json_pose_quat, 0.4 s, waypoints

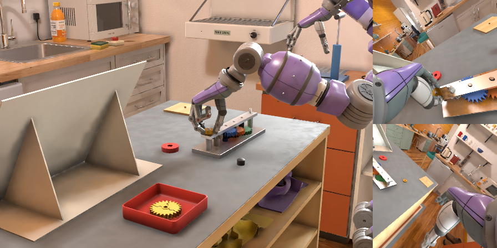R 353 39 215, 0 0 -100, 100 0 0, 96, tips 15 -12 123, 21 106 124, 4 106 125, -13 107 122. L 552 516 74, 0 0 -100, -100 1 0, 17, tips 18 -29 124, 24 -63 126, 5 -60 125, -10 -42 57. Base. Camera 208 1703 489, 31 -90 -31, -95 -32 -1
{"right": {"position": [0.353, 0.039, 0.215], "rotation": [0.000, 0.707, 0.707, 0.000], "gripper": 0.096, "thumb": [0.015, -0.012, 0.123], "index": [0.021, 0.106, 0.124], "middle": [0.004, 0.106, 0.125], "ring": [-0.013, 0.107, 0.122]}, "left": {"position": [0.552, 0.516, 0.074], "rotation": [0.001, 0.704, -0.710, -0.003], "gripper": 0.017, "thumb": [0.018, -0.029, 0.124], "index": [0.024, -0.063, 0.126], "middle": [0.005, -0.060, 0.125], "ring": [-0.010, -0.042, 0.057]}, "base": [0.000, 0.000, 0.000]}

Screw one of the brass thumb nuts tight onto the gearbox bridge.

{"right": {"position": [0.353, 0.038, 0.215]}, "left": {"position": [0.553, 0.514, 0.074], "rotation": [0.000, 0.617, -0.787, -0.003], "gripper": 0.002, "thumb": [0.015, -0.044, 0.119], "index": [0.022, -0.053, 0.123], "middle": [0.005, -0.054, 0.122]}}
